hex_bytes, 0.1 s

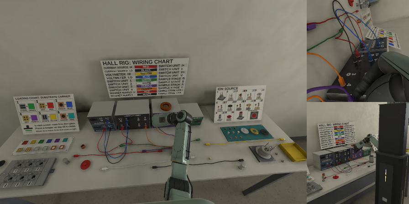R 26 709 568, -10 77 63, -99 -4 -12, 0, tips 17 42 149, 22 67 151, 8 54 76, -14 52 67. Base. Head 86 42. Camera 841, 0 67 74, 100 0 0

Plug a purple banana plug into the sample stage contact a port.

7FC805814800800800FFF800800800800800800800800800800800800800800800800800
